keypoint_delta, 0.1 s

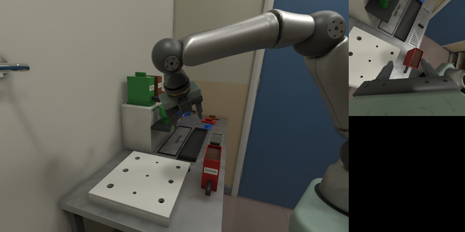R 48 179 508, 28 84 46, 91 -38 15, 76. Base. Camera 437, 1 31 95, 100 -3 0

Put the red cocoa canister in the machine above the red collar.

R507528475505484535508484511
